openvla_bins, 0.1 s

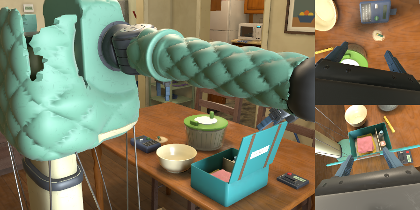R 396 67 1163, -40 55 73, 79 -18 58, 80. L 28 -47 1706, 2 96 28, -38 -25 89, 100. Base. Camera 720, -1 -96 -28

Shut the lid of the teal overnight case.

128 128 128 128 128 128 185 126 128 130 128 129 129 232 128 128 128
